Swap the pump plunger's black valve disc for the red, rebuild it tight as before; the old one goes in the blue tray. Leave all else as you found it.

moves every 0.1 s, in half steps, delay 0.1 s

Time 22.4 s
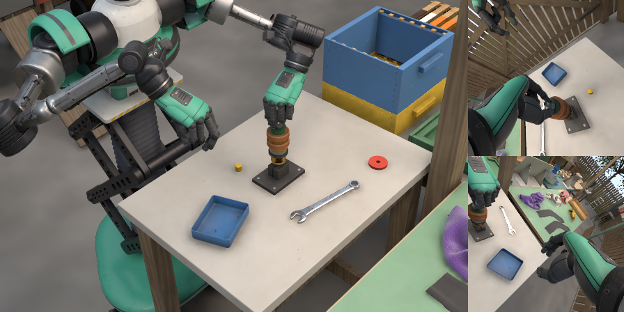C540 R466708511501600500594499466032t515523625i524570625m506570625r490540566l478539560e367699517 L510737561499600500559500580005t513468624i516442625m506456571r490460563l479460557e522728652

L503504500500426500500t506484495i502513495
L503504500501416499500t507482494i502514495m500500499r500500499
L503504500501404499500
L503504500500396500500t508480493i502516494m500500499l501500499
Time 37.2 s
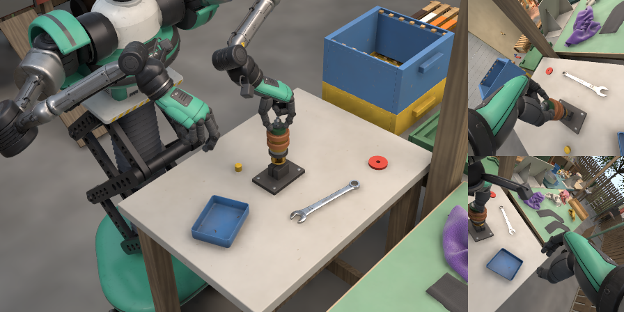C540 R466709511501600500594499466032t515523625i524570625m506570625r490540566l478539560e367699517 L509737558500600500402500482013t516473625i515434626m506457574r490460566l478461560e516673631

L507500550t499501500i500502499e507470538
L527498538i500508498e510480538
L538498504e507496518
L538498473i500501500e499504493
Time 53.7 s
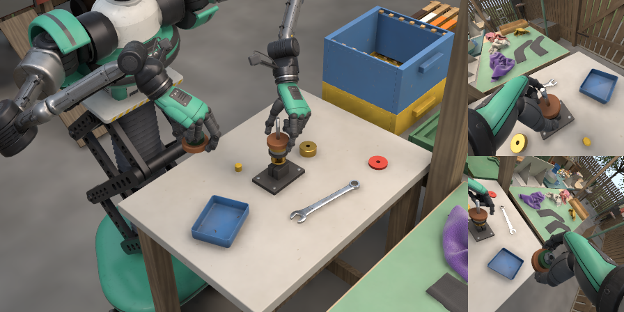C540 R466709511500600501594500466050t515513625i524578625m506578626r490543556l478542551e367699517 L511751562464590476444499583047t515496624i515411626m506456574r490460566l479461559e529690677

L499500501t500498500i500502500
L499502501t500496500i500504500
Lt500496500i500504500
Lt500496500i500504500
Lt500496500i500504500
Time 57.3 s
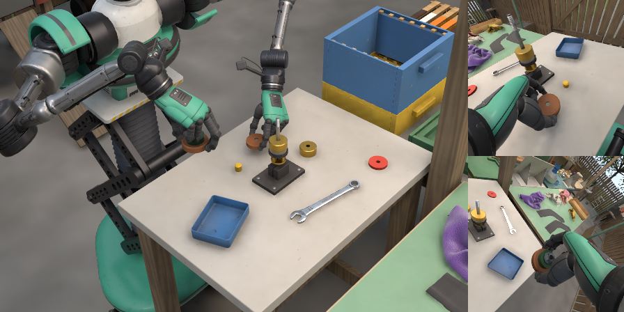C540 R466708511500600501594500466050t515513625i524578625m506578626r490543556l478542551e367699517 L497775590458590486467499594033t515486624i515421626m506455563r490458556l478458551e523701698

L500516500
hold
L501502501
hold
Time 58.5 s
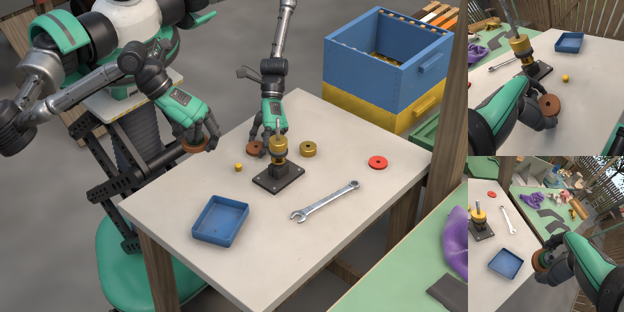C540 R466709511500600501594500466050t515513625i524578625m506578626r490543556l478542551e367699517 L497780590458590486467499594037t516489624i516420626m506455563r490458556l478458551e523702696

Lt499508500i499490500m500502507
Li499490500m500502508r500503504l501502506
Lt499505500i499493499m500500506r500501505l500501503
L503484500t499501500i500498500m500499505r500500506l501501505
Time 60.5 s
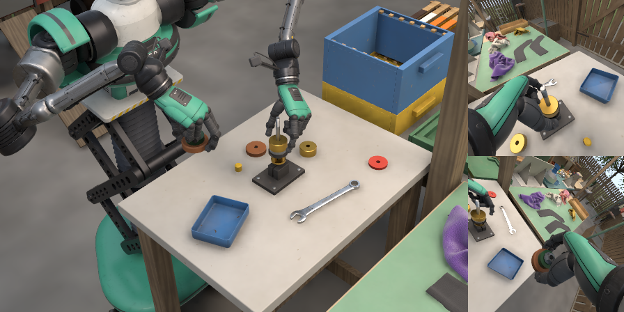C540 R466709511500600501594500466050t515513625i524578625m506578626r490543556l478542551e367698517 L511752562464590476444499583045t515494625i515412625m506456574r490460566l478461559e529690676

hold
hold
Lt500495500i500506500
hold
Li500506500
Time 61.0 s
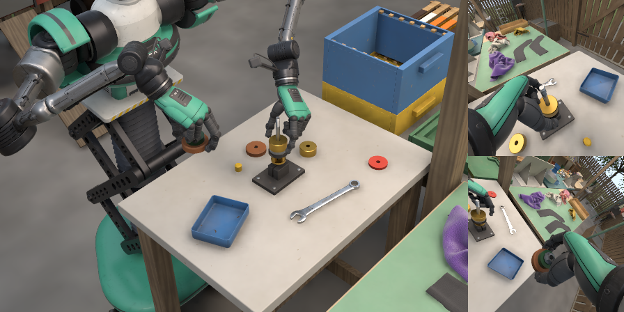C540 R466709511500600501594500466050t515513625i524578625m506578626r490543556l478542551e367698517 L511753562464590476444499583041t515492625i515415625m506456574r490460566l478461559e529691676

Lt500496500i500505500
Li500505500
Lt500497500i500505500
Lt500497500i500505500
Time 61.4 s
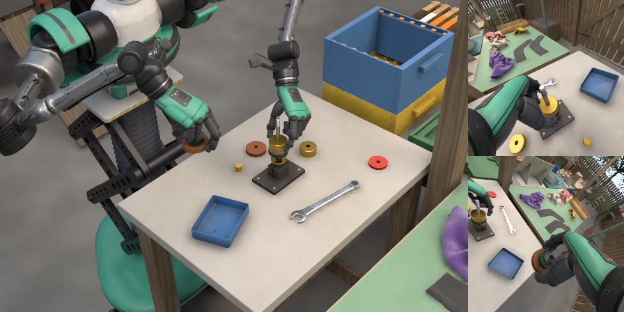C540 R466709511500600501594500466050t515513625i524578625m506578626r490543556l478542551e367698517 L511753562464590476444499583033t515488625i515422625m506456574r490460566l478461559e529691676

Lt500496500i500505500
Lt500496500i500505500
Lt500496500i500505500
Lt501500500i500501500
L499500501t501494499i501506499m500500499r500500499
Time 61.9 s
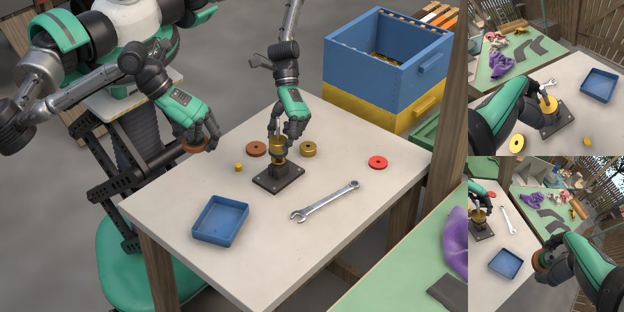C540 R466709511500600501594500466050t515513625i524578625m506578626r490543556l478542551e367698517 L511753562464590476444499583028t515484625i515426626m506456574r490460566l478461559e529691676

Lt501487498i502513498m500500497r500500497l501500497
Lt501482497i502517496
L500490500i502517496m500500497r500500497
L500476500t501482497i502518496m500500497r500500497l501500498
L500452500m500500497r500500497l501500498
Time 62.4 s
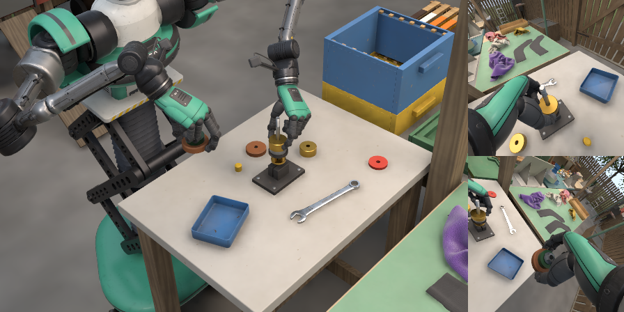C540 R466709511500600501594500466050t515513625i524578625m506578626r490543556l478542551e367698517 L511752562463590476444499583026t515483624i515427625m506456571r490460563l479461557e529690676

L499430501m500500497r500500497l500500498
L499414501m500500497r500500497l500500498
Re501500499 L499410501e493468507
L500416511500502500500m500500497r500499497l500499498
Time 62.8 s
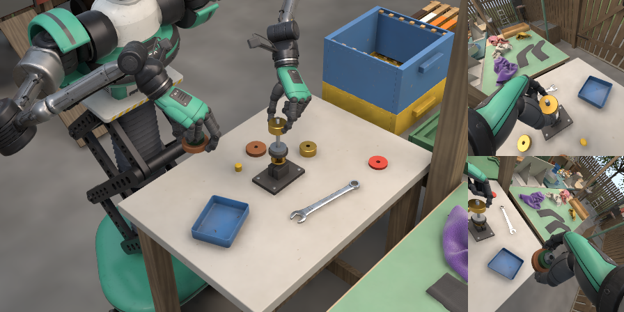C540 R466709511500600501594500466050t515513625i524578625m506578626r490543556l478542551e367698517 L511737562464590476443499582026t515482624i516427625m506456567r490460559l479461554e528687678

L503426528500508500500
L504452555500518500500
L508490582500526500500i502519495m500499498r499499499l500499499
L509534589500534500500
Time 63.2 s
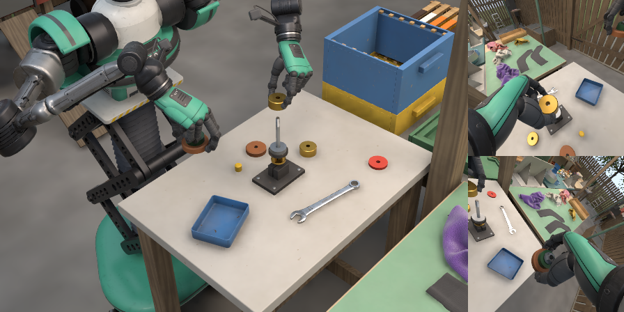C540 R466709511500600501594500466050t515513625i524578625m506578626r490543556l478542551e367698517 L511725570462590479451500587025t515481624i516427626m506456564r491459557l479460552e526684685

L508568576500538500500
L508588562501540501500t502483497r500498499l500499499
L507594555501540501500
L505594554500538500500
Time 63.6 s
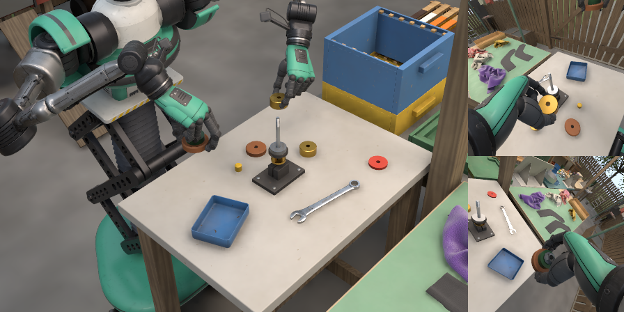C540 R466709511500600501594500466050t515513625i524578625m506578626r490543556l478542551e367698517 L513739586458590490476500597026t515482625i516427625m506455563r490458556l478458551e522693698

L504594555500538500500
L507594555500540500500e500514500
L505594554500540500500e503510494
L505590545500532500500
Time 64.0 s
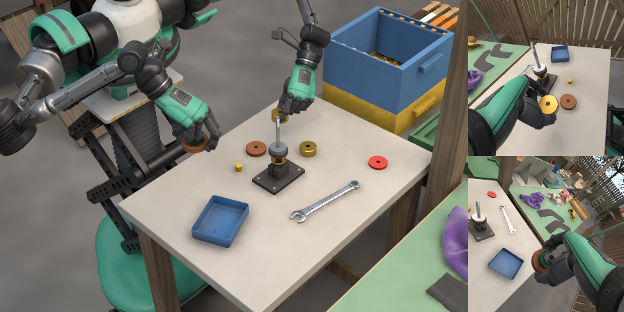C540 R466708511500600501594500466050t515513625i524578625m506578626r490543556l478542551e367698517 L514759598456590502504500600026t515482625i516427625m506455563r490457556l478458551e521698701

L503588531501522499500
L501572516501512499500
L500548506
L500526503
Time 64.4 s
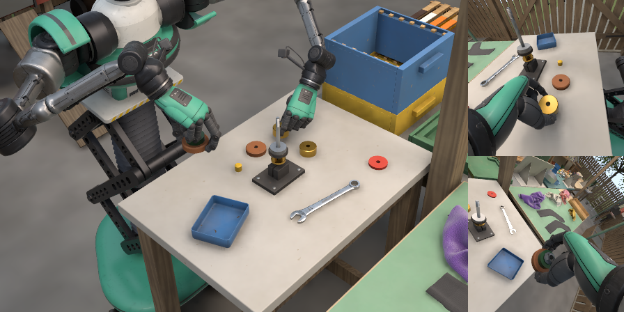C540 R466709511500600501594500466050t515513625i524578625m506578626r490543556l478542551e367698517 L515776604457590508518500598026t515482625i516427625m506455563r490457556l478458551e523701698

L499510501
L500502500499500499500
hold
hold
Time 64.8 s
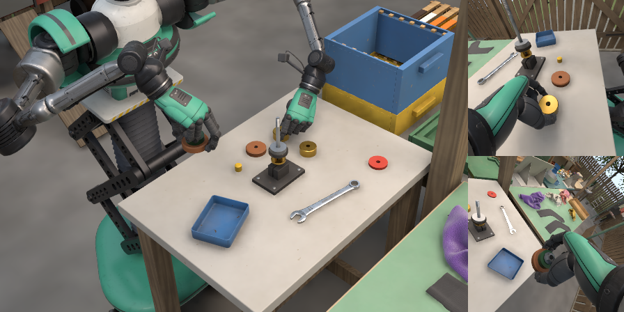C540 R466709511500600501594500466050t515513625i524578625m506578626r490543556l478542551e367698517 L515778604457590508518500598026t516482625i516427625m506455563r490457556l478458551e523702697

Lt501486497i501513497
Lt500495499i500505499
Lt500501500i500499500
Lt500501500i500499500
Lt500502500i501498500
Lt500502500i500498500
Lt500505500i500494500m500500502r500501501l500501501
Lt499506500i499492500m500501506r500501502l500500503
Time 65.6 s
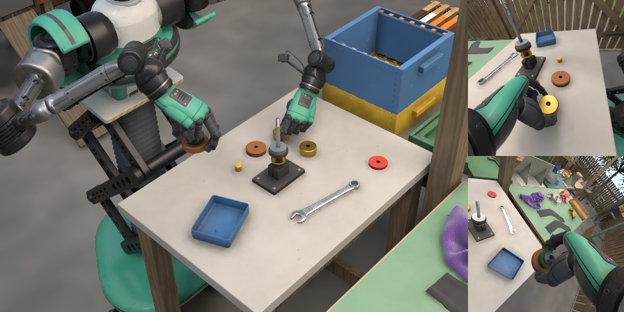C540 R466709511500600501594500466050t515513625i524578625m506578626r490543556l478542551e367698517 L515779604457590508518500598031t516485624i516424625m506455563r490457556l478458551e523702697

Lt499504500r500502506l500501504
Lm500500506r500501504l501502506
L500496500m500500506r500503504
L500470497500498500500r500502503l500501502
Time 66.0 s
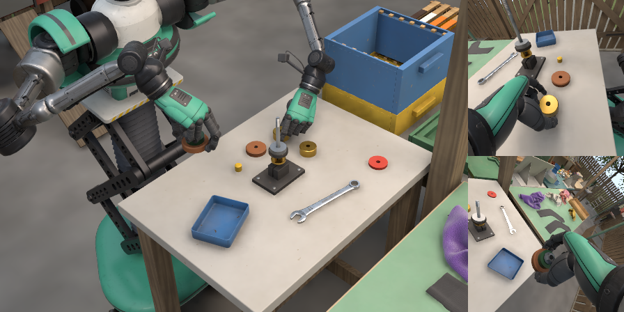C540 R466709511500600501594500466050t515513625i524578625m506578626r490543556l478542551e367698517 L515779604457590508518500598039t515490625i515417625m506456570r490459561l478460556e523702697

L501442490500494500500r500501503l500500502
L507432465500476500500r500500502
L515436438500456500500m500500501r500500502
L517442421500446500500r500499502e509480483
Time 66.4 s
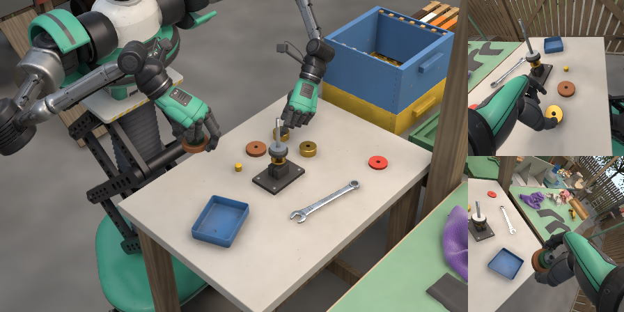C540 R466708511500600501594500466050t515513625i524578625m506578626r490543556l478542551e367698517 L516767598457590503506500600039t515490625i515417625m506456574r490461564l478460559e522701699

Re503506500 L518448415500442500500e514472472
L519450414500440500500l501501501
L515452415500442500500
L501462418499450499500
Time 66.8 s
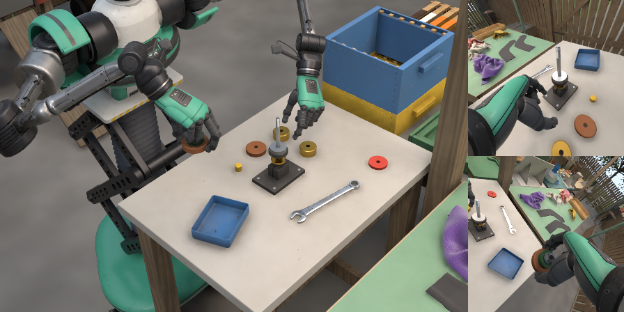C540 R466709511500600501594500466050t515513625i524578625m506578626r490543556l478542551e367699517 L520757580459590486465499593039t515490625i515417625m506456574r490460566l479461559e525695694

L481476424499462499500
L462492439499478499500
L455508454499490499500
L462520473e506494460
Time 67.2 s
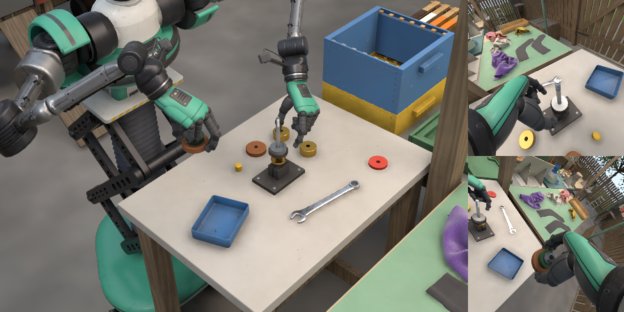C540 R466709511500600501594500466050t515513625i524578625m506578626r490543556l478542551e367699517 L515753565464590477444499583039t515490625i515417625m506456574r490460566l479461560e528690681

L477524486e504502476
L489516494e502504484
Le501504499
L500498500500500500500
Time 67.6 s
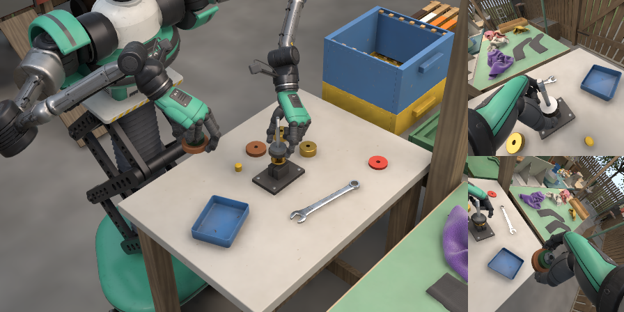C540 R466708511500600501594500466050t515513625i524578625m506578626r490543556l478542551e367699517 L511757562464590476444499583039t515490625i515417625m506456574r490460566l479461560e529691675

hold
L500498500
hold
Lt500498500i500503500
Lt500496500i500505500
Lt500496500i500505500
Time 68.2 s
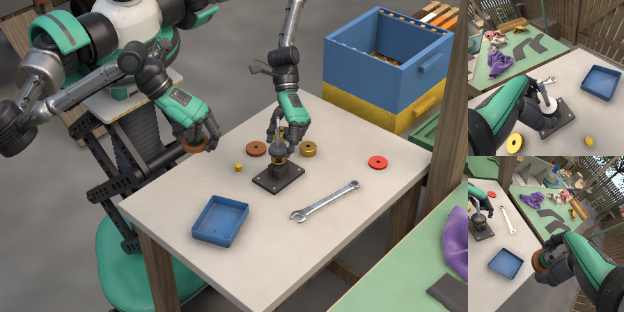C540 R466709511500600501594500466050t515513625i524578625m506578626r490543556l478542551e367699517 L511757562464590476444499583038t515490625i515417625m506456574r490460566l479461560e529691675

Lt500496500i500505500
Lt500496500i500505500
Li500505500
Lt500496500i500505500
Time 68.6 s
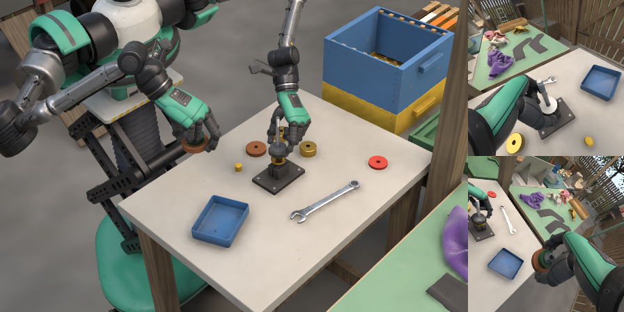C540 R466709511500600501594500466050t515513625i524578625m506578626r490543556l478542551e367699517 L511757562464590476444499583030t515485625i515424625m506456574r490460566l479461560e529691675

Lt500496500i500505500
Lt500496500i500505500
Lt500495500i499500500
Lt500496499i500505499
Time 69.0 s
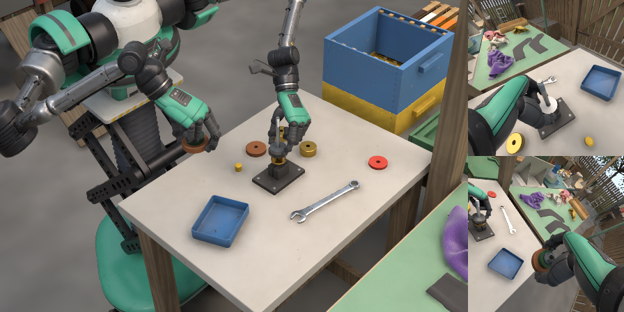C540 R466709511500600501594500466050t515513625i524578625m506578626r490543556l478542551e367699517 L511757562464590476444499583024t515481625i515428626m506456574r490460566l479461560e529691675

Lt501487497i502513497m500500497r500500498l500500498
Lt502480495i503522494r500500497
Lt502478494i503523493m500500497l501500497
L500496500t502477494i503523493m500500497r500500497l501499497
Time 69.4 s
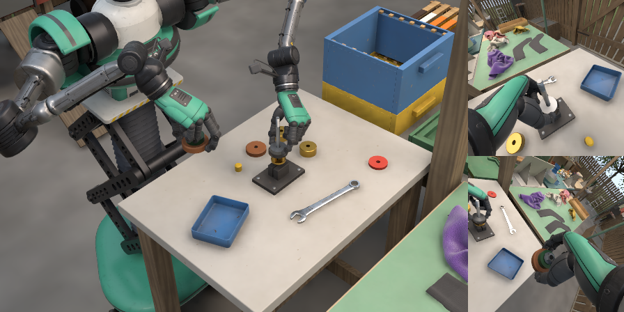C540 R466709511500600501594500466050t515513625i524578625m506578626r490543556l478542551e367699517 L511757562464590476444499583022t515479624i515429625m506456572r490460564l479461558e529691675

L499484501i503523493m500500497r500500497
L499466501m500500497l500500498
L500442500m500500497r500500497l500500498
L500422500
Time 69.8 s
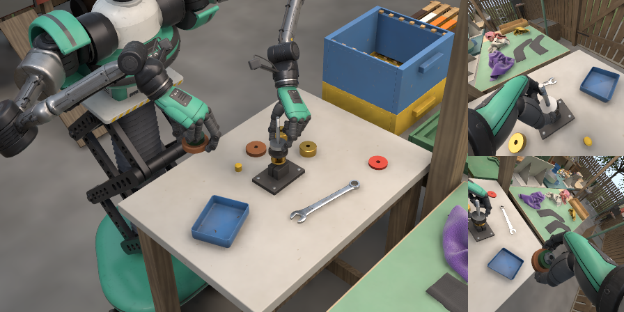C540 R466709511500600501594500466050t515513625i524578625m506578626r490543556l478542551e367699517 L511752562464590476444499583021t515479624i515429625m506456568r490460561l479461555e529690676

L499414501m500500497r500499497l500499498
L499412501e491466508
L504412504m500500497r500499498l500499498
L513418513500500500500
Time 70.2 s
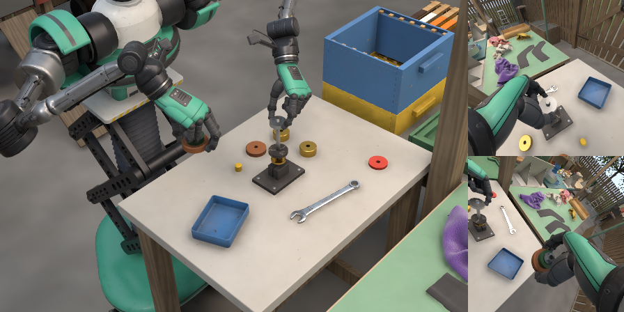C540 R466709511500600501594500466050t515513625i524578625m506578626r490543556l478542551e367699517 L511735562464590476444499583021t515479624i514429625m506456565r490459558l479460553e528684678

L539450537500496500500t501478494m500499498r499499498
L563482558500494500500
L573518568500490500500r499499499l500499499
L570544566500490500500
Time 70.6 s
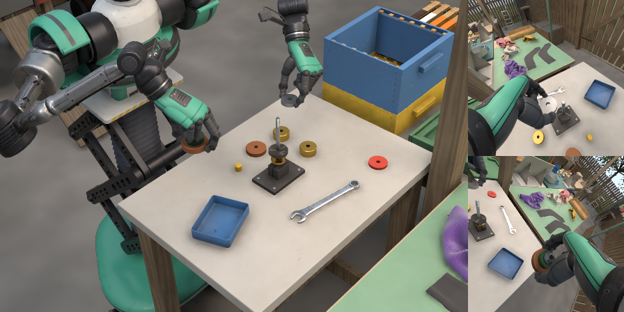C540 R466709511500600501594500466050t515513625i524578625m506578626r490543556l478542551e367699517 L521726571465590475441500581022t515479624i514430625m506455563r490458556l478459552e526684687

L560566556500490500500
L552580547500488500500e487528541
L548586546501488501500e487522532
L548586546500488500500
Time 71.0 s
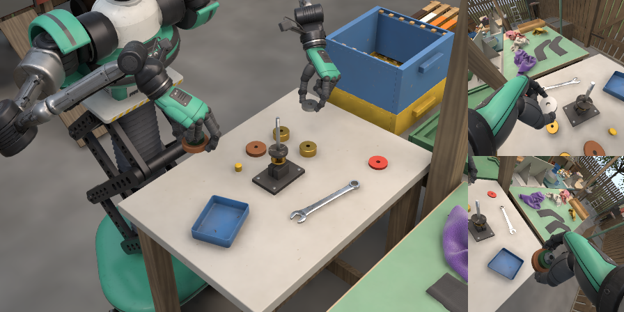C540 R466709511500600501594500466050t515513625i524578625m506578626r490543556l478542551e367699517 L533741582467590472434499575022t515479624i514430625m506455563r490458556l478458551e523692698

L548586546500488500500
L546586544501488499500
L548586543501488499500
L545586543500488500500t500478494r500499500
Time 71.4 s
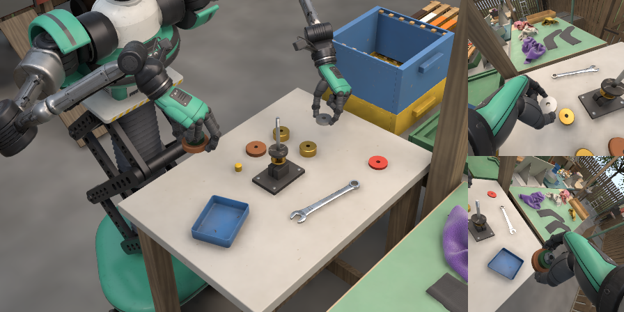C540 R466709511500600501594500466050t515513625i524578625m506578626r490543556l478542551e367699517 L544760591469590470428499570022t515479624i514430625m506455563r490458556l478458551e520697703

L532584533499490499500
L520576520
L508558509500498500500
L503536503
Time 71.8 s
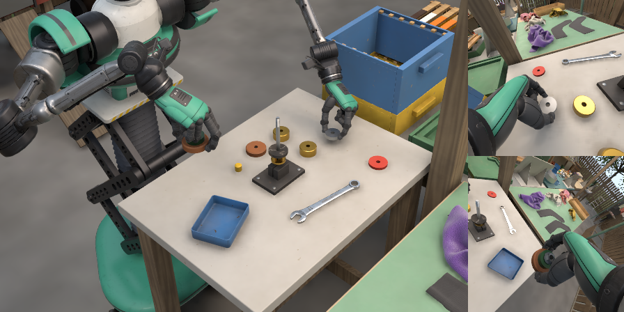C540 R466709511500600501594500466050t515513625i524578625m506578626r490543556l478542551e367699517 L550777597471590467424499566022t514479624i514430625m506455563r490457556l478458551e520700703

L500518500
hold
hold
hold
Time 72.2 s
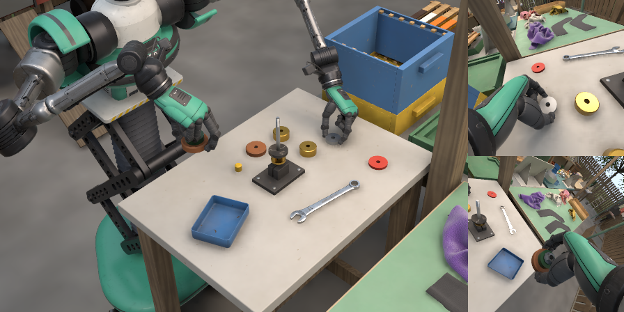C540 R466708511500600501594500466050t515513625i524578625m506578626r490543556l478542551e367699517 L550780597471590467424499565022t514479624i514430625m506455563r490457556l478458551e521700701

L500506500t501483497i503518496
Lt500494499i501506499
Lt499500500i500499500
Lt500501500i500499500
Lt500502500i500498500
Lt500503500i500498500
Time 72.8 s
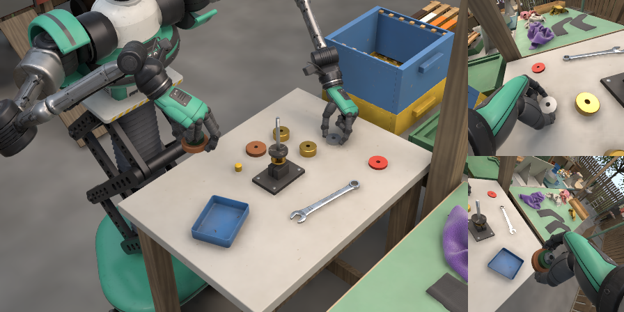C540 R466709511500600501594500466050t515513625i524578625m506578626r490543556l478542551e367699517 L551780597471590467424499565024t514480624i514427625m506455563r490457556l478458551e521700701

Lt500506500i500494500m500500502r500501501l500501501
Lt500513501i500487500m500501506r500501504
Lt500515501i500485500m500502507l501502505
Lt500514500i500486499m500501507r500501507l501501504
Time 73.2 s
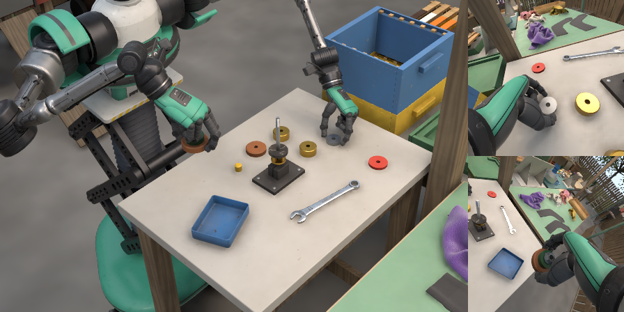C540 R466709511500600501594500466050t515513625i524578625m506578626r490543556l478542551e367699517 L551780596471590467424500565033t515486624i515420625m506456566r490458558l478459552e521700701

Lt499511499m500500506r500501505l501502504
Li500501500r500501505l501502503
L496498501t498505500i500505501r500500502l501501503
L494470500t498497501i500507501r500500502l500500503
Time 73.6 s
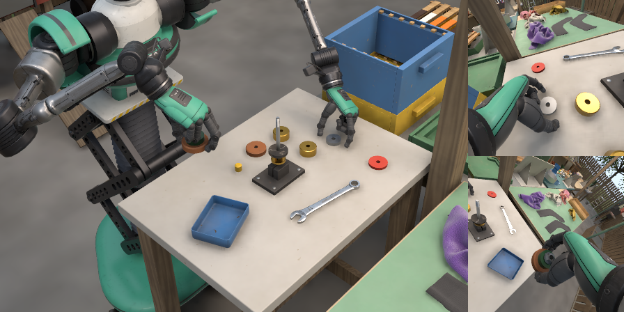C540 R466709511500600501594500466050t515513625i524578625m506578626r490543556l478542551e367699517 L550780596471590467424499565048t516497624i515410625m506456573r490460565l479462557e521700701

L489440491500502500500t500484500i501515500m500500498r500500499l500499500
L468430467500510500500t501475499i502520498m500500497r500500497l500499498
L444438443500516500500t501474497i502522497m500500497l501499497
L431448430500518500500t499506500i499491500m500500502r500500502l500500502
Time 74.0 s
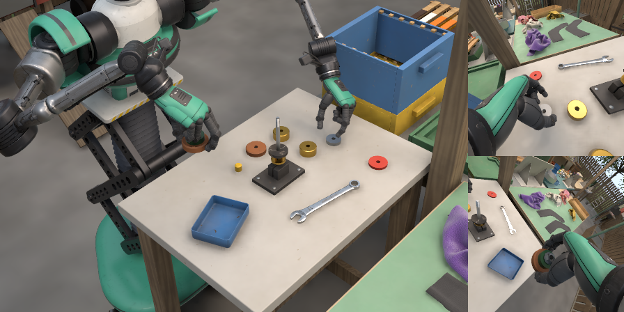C540 R466708511500600501594500466050t515513625i524578625m506578626r490543556l478542551e367699517 L545769592470590469427499569022t516480624i516429624m506456571r490459564l479461557e520699703

L428452427500520500500t499515501r500500502l500500502
L427454429500520500500m500500502e523478446
L428456430500520500500t500507500m500500501r500500501l500500501
L430464434500516500500
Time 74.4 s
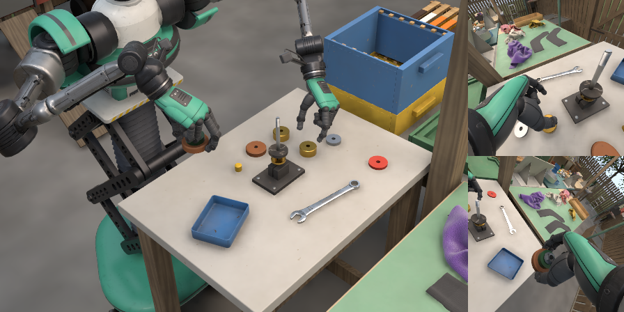C540 R466709511500600501594500466050t515513625i524578625m506578626r490543556l478542551e367699517 L530759577466590473438499578038t515490624i515417625m506456574r490459565l479461559e525696694

L430478440500512500500
L434494447
L444508457500502500500
L458520471e507500462
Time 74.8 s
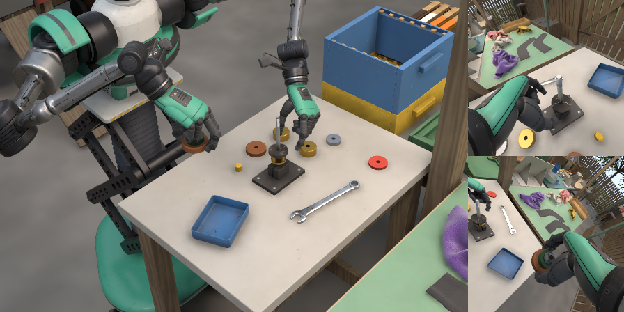C540 R466709511500600501594500466050t515513625i524578625m506578626r490543556l478542551e367699517 L516756565464590476443499583039t515491624i515416625m506456574r490460566l478461560e528693682

L475524483e504502473
L487516493
L496508499
hold
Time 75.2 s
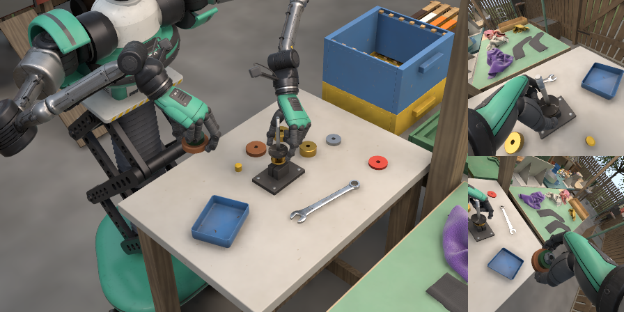C540 R466709511500600501594500466050t515513625i524578625m506578626r490543556l478542551e367699517 L511760562464590477443499582039t515491624i515416625m506456574r490460566l478461560e529694675

hold
hold
Lt500494500i500506500
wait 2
Lt500496500i500505500
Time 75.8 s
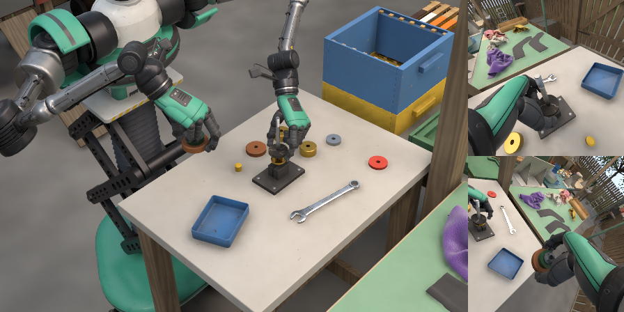C540 R466709511500600501594500466050t515513625i524578625m506578626r490543556l478542551e367699517 L511760562464590477444499583033t515487624i515421625m506456574r490460566l478461560e529694675

Lt500497500i500505500
Lt500497500
Li501503500
Lt501489499i502510499m500500497r500500498l501499498
Lt501481497i502517497r500500497
